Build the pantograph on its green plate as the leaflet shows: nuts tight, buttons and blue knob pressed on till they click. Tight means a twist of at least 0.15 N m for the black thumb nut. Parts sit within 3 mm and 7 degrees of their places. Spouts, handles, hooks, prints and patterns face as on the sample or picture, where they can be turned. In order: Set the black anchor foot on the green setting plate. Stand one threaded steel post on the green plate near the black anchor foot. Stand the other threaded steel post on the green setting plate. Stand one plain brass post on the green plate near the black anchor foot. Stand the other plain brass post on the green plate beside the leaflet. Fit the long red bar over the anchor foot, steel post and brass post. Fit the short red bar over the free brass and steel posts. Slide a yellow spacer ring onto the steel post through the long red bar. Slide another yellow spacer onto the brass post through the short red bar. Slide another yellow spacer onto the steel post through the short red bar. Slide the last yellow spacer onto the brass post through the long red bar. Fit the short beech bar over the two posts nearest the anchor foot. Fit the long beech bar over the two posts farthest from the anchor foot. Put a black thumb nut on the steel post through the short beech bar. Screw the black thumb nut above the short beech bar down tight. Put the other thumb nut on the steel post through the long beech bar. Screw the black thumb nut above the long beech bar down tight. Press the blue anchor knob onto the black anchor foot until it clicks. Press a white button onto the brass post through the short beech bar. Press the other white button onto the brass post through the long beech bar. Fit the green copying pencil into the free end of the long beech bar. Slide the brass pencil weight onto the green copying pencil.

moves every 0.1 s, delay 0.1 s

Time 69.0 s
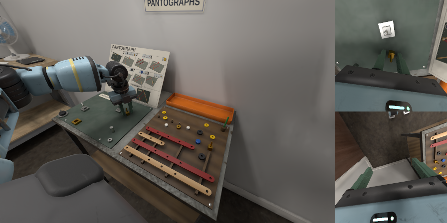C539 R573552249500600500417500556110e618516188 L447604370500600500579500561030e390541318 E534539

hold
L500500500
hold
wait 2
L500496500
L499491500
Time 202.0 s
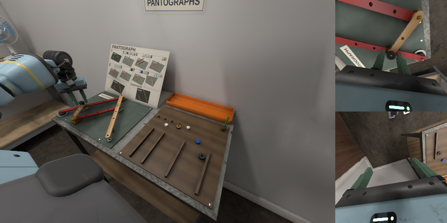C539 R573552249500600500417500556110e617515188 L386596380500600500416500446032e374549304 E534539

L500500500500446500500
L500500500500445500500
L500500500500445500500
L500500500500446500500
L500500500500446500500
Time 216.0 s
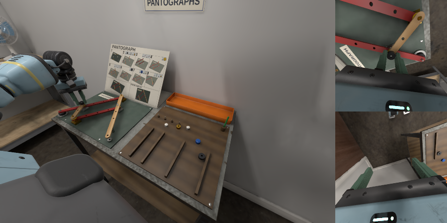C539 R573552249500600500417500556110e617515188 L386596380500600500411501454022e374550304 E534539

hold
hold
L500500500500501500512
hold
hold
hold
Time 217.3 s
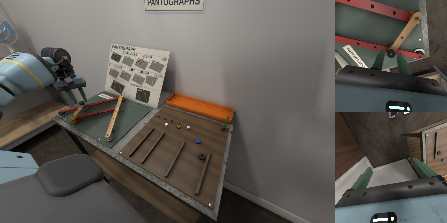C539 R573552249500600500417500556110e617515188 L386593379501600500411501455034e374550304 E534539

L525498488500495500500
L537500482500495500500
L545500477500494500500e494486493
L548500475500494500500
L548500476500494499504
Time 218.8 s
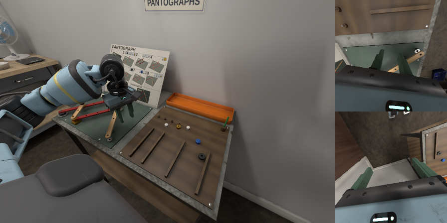C539 R573552249500600500417500556110e617515188 L457592344500600501429501429038e388561315 E534539

L549500476499493500500e534498521
L549500476500494499500e536493520
L548500476500494499500e536489518
L548500475500494500500e539486517
L548500476500494500500e543485515
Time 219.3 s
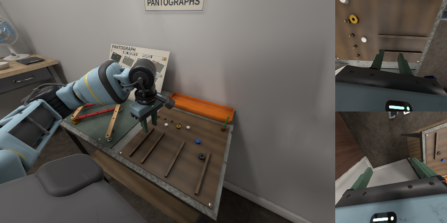C539 R573552249500600500417500556110e618515188 L484592331500600500438501422038e407559326 E534539

L548500476500494500500e545488513
L549500476500494499500e547487510
L549500476499494499500e550490506
L548501477500494500500e552496502
L547505477500494500500e552503498
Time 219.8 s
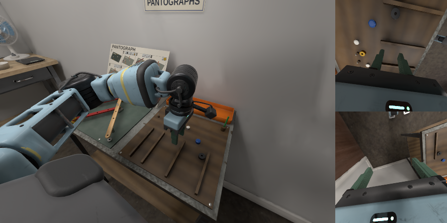C539 R573552249500600500417500556110e617515188 L508591319500600500446500416038e433551332 E534539

L542512479500494499500e543506496
L534517483500494499500
L521514490500496500500
L511508495
L503504498
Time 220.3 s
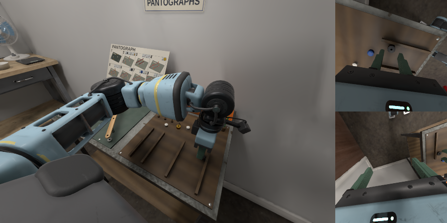C539 R573552249500600500417500556110e617515188 L528598309500600500456500410038e454554330 E534539

hold
hold
hold
hold
L501502500
L501505500
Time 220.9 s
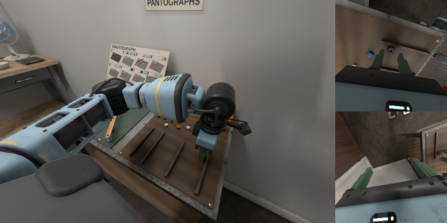C539 R573552249500600500417500556110e617515188 L529598308500600500455500411038e455555330 E534539

L501511500
L500515501
L500513501
L500508500
L500504500500499500500
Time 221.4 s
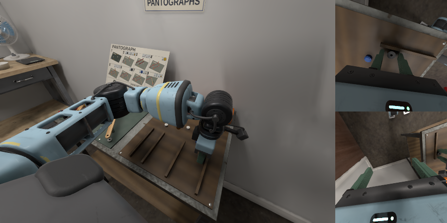C539 R573552249500600500417500556110e617515188 L529604308500600500455500411038e455557330 E534539

hold
L500500500
L500500500500500500462
hold
hold
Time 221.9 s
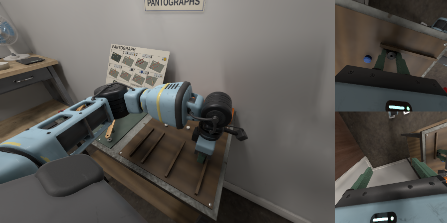C539 R573552249500600500417500556110e617515188 L529605308500600500456500410023e455558330 E534539

hold
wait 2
L500496500
L500490500500499500500
L497479502500494500500
L492471505500486500500
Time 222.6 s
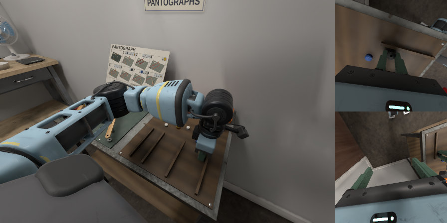C539 R573552249500600500417500556110e617515188 L529602308500600500458500409022e455557330 E534539

L483469513500474500500
L473474520500464500500e469479506
L466483526500459500500e461478505
L462493528500458500500e456489503
L461499528500458500500e458496500
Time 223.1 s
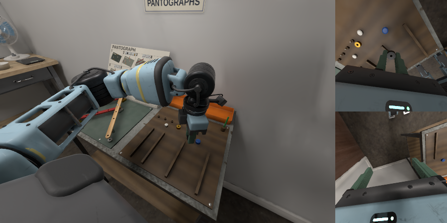C539 R573552249500600500417500556110e618515188 L516589318501600500515500401022e443548332 E534539

L460501530500458501500
L461500530500458501500
L461501529500458501500
L461500529500458500500
L461500529500458500500
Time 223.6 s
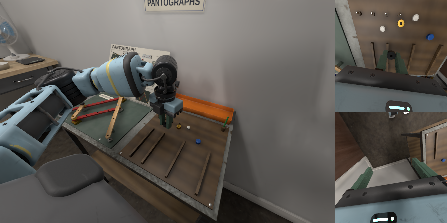C539 R573552249500600500417500556110e618515188 L494589334500600500582500442022e420548331 E534539

L461499529500458500500
L461499529500458501500
L461500529500458501500
L461501529501458501500e476497489
L461500529501458501500e478496489
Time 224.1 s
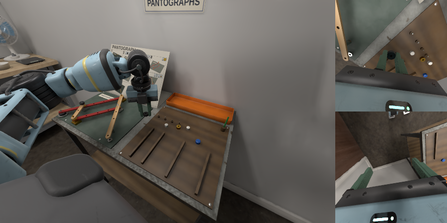C539 R573552249500600500417500556110e618515188 L473589350500600500598500519022e402548325 E534539

L462500529500458500500e480499489
L461500530500458500500e484499491
L462500529500459500500
L463499528500459500500
L463500527500458501500
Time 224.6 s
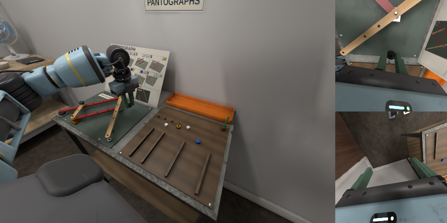C539 R573552249500600500417500556110e617515188 L451589366500600500556500583022e392546319 E534539

L469501523500462501500
L477500518501468501500
L486499511501480501500
L491500507500492500500
L495500504500498500500
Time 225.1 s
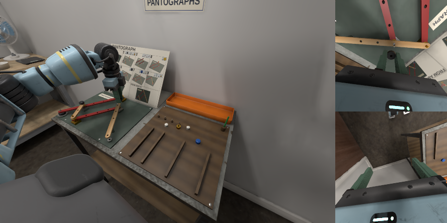C539 R573552249500600500417500556110e617515188 L438589376500600500503500600022e389547318 E534539

L497500502
L499500501
hold
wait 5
L498501500
L496502500
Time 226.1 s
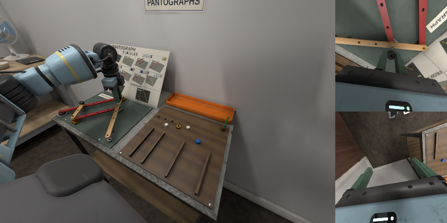C539 R573552249500600500417500556110e617515188 L437589377500600500503500600022e389547318 E534539

L493505500
L491507500
L494507500
L498505500
L500504500
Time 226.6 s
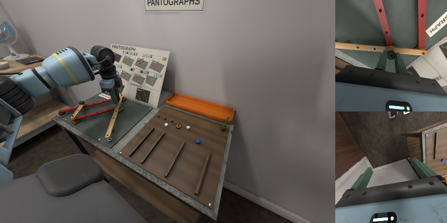C539 R573552249500600500417500556110e617515188 L434591377500600500503500600022e387547316 E534539

L500504500
L500505500
L500506500
L500506500
L500504500
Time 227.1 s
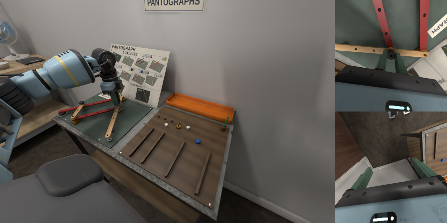C539 R573552249500600500417500556110e617515188 L434594377500600500503500600022e387548316 E534539

hold
hold
L500502500500507500500
L500501500500516500500
L500501500500531500500
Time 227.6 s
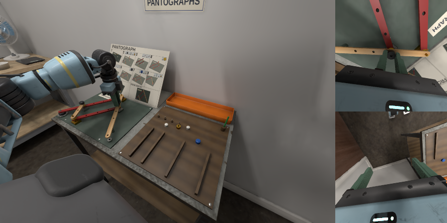C539 R573552249500600500417500556110e617515188 L434595377500600500510500599021e387548316 E534539

L500501500500545500500e500498500
L500501500500552500500
L500501500500555500500
L500501501500555500500
L500501501500555500500
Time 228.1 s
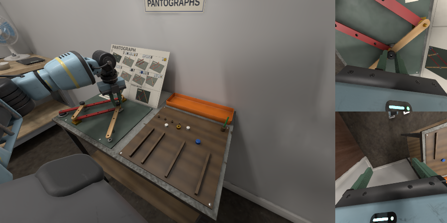C539 R573552249500600500417500556110e618515188 L434595377499600500583500556021e387549316 E534539

L500501501500555499500e500497501
L501501501500555499500
L501501501500555499500
L501501501501556499500
L501501501501555499500
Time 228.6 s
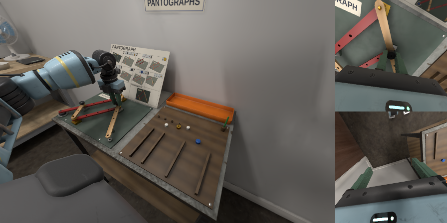C539 R573552249500600500417500556110e618515188 L433595377499600499591500458021e387548316 E534539

L502501500500555499500
L502501500500555499500
L502501500500556499500
L502501500500555499500e500496501
L502501500499555499500
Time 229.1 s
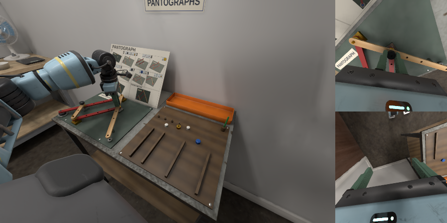C539 R573552249500600500417500556110e618515188 L433595377499600500510501401021e387549316 E534539

L502501500499555499500
L502501500500556499500
L502501500500556499500
L501501500499555499500
L501501500499555499500
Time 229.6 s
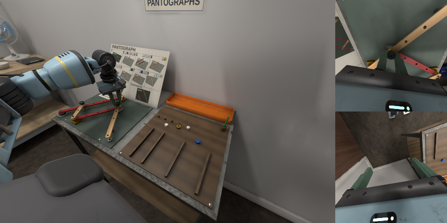C539 R573552249500600500417500556110e618515188 L433595377499600500420500440021e387548316 E534539

L501501499500556499500
L501501499500554499500
L501501499500551500500e500496501
L501501500499538500500
L501501500499523499511
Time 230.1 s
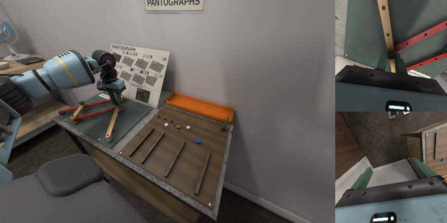C539 R573552249500600500417500556110e617515188 L434595377499600501405499533021e387548316 E534539

L501501499500511499500
hold
L500499500500500500500
hold
hold
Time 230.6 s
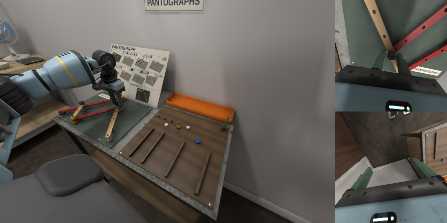C539 R573552249500600500417500556110e617515188 L434595377500600500411500546032e387547316 E534539

hold
L499500501500493500500
L498500501500484500500
L499500501500469500500
L499500500500455501500
L500500500500449501500
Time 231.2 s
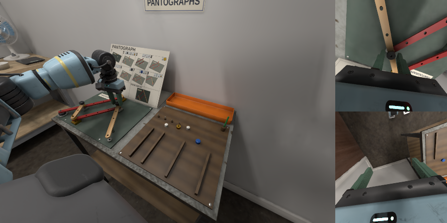C539 R573552249500600500417500556110e617515188 L433595377500600500403500522032e387547316 E534539

L500500500500447500500
L500500500500446500500
L500500500500446500500
L500501500500446500500
L500500500500445500500e499496500
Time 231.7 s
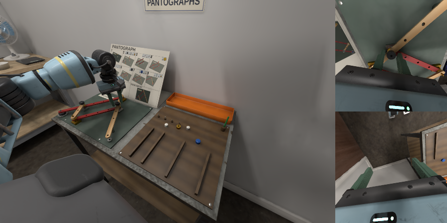C539 R573552249500600500417500556110e617515188 L433595377500600500428500431032e387548316 E534539

L500500500500445501500
L500499500500446501500
L500500500500446500500
L500500500501446500500
L500501500500445501500
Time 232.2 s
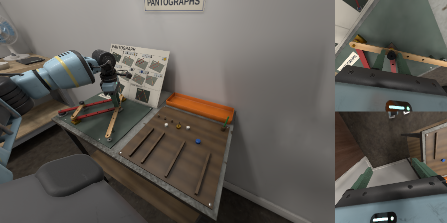C539 R573552249500600500417500556110e617515188 L433595377500600500521500402032e387548316 E534539

L500500500500446500500
L500500500500446500500
L500500500500446500500
L500500500500446501500e500497500
L500500500500446501500
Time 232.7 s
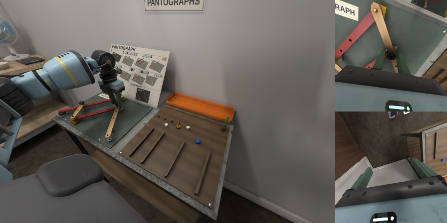C539 R573552249500600500417500556110e617515188 L433595377500600500595500468032e387548316 E534539

L501500500500445500500
L500500500500445500500
L500500500500446500500
L500500500500446501500
L500500500500445501500
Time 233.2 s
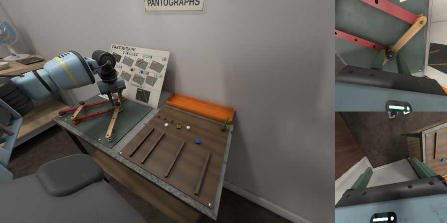C539 R573552249500600500417500556110e618515188 L433596377500600500577500564032e387548316 E534539

L500500500500446500500
L500500500500447500500e499496500
L500500500500450500500
L500499500500463500500
L500500500500477500500
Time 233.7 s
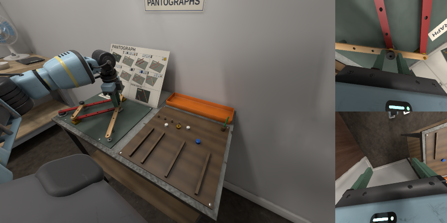C539 R573552249500600500417500556110e617515188 L433595377500600500489500599032e387547316 E534539

L500501500500489501500
hold
L500500500500500500500
L500500500500500499468
hold
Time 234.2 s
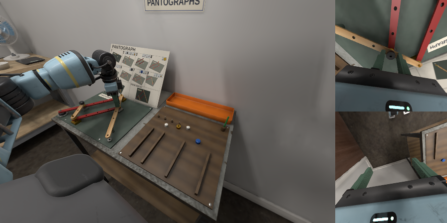C539 R573552249500600500417500556110e617515188 L433595377499600500468500595032e387548316 E534539

hold
hold
L500500500500502501500
L500500500500507500500
L500500500500515500500
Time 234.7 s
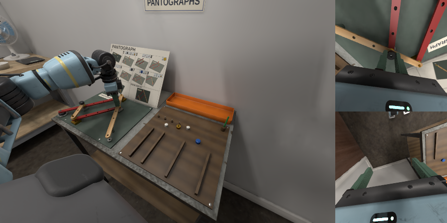C539 R573552249500600500417500556110e617515188 L433595377500600500469500595021e387548316 E534539

L499500500500530500500
L500500500500545500500
L499500500500552500500
L499500500500553500500
L499500500500553500500
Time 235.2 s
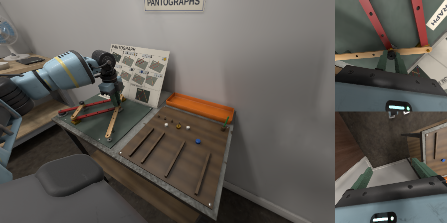C539 R573552249500600500417500556110e617515188 L433595377500600500531500595021e387548316 E534539

L499500500500554500500
L499500500500554500500e500498500
L499500500500554500500
L499500501501554500500
L499500501501555500500
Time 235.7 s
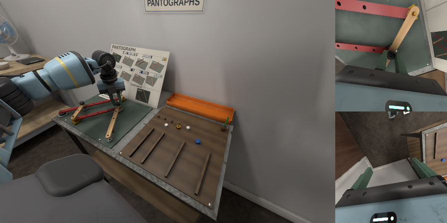C539 R573552249500600500417500556110e617515188 L433596377500600500597500524021e387548316 E534539

L499500501501554500500
L500500501501555500500e500496501
L500500501501555500500
L500500501501554500500
L500500501500554500500
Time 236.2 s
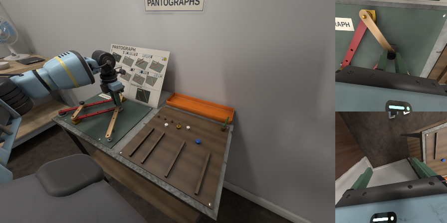C539 R573552249500600500417500556110e617515188 L433595377500600500571500429021e387548316 E534539

L500500501500554500500
L500500501501554500500
L500499500501554499500
L500499501500554499500
L500500501500554500500
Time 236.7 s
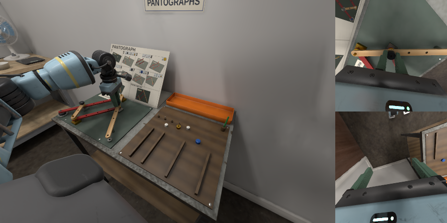C539 R573552249500600500417500556110e617515188 L433595377500600500477500403021e387548316 E534539

L501500501501555500500e500496501
L500500500501555499500
L500499500500555499500
L500500500500554500500
L501500500500554500500
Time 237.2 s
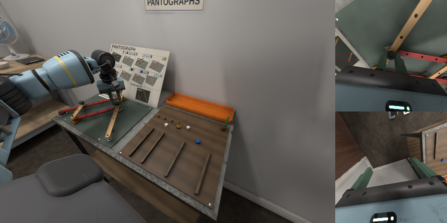C539 R573551249500600500417500556110e617515188 L433595377500600500405500469021e387547316 E534539

L500500500500550500500
L500500500500537500500
L500500500500522500500
L500500500500511500500
hold
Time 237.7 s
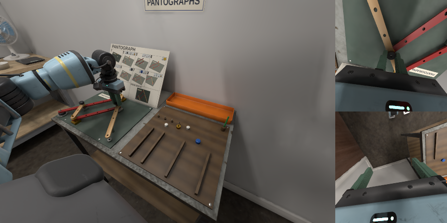C539 R573551249500600500417500556110e617515188 L433595377499600500410499543021e387548316 E534539

hold
L500499500500500500511
hold
L500500500
hold
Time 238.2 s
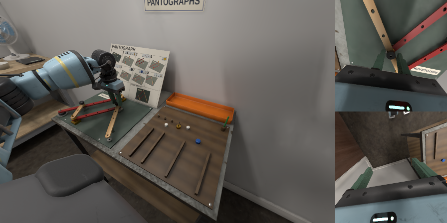C539 R573551249500600500417500556110e617515188 L433595377499600500411499546032e387548316 E534539

L500500500500498500500
L500500500500493500500
L500500500500485500500
L500500500500470500500
L500500500500456500500e500498500
